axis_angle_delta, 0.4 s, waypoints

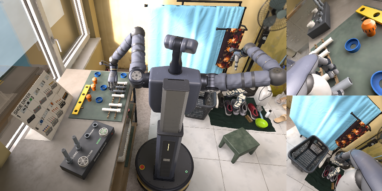R 411 -460 262, 0 0 -100, 100 0 0, 96, tips 15 -12 123, 21 106 124, 4 106 125, -13 107 122, -28 104 102. L 280 470 70, 0 1 -100, 100 0 0, 34, tips 16 -22 125, 23 -72 126, 7 -71 126, -10 -40 66, -21 -39 59. Base. Camera -861 75 1113, 71 9 -70, 11 -99 -1

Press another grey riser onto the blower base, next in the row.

right position: 0.0 0.0 0.0
left position: 0.1 0.0 -0.3; rotation: -0.59 -0.80 -0.08 0.1; gripper: 3.4; thumb: 0.0 0.0 0.0; index: 0.0 0.0 0.0; middle: 0.0 0.1 0.0; ring: 0.0 0.0 0.0; little: 0.0 0.0 0.0
base: 0.0 0.0 0.0
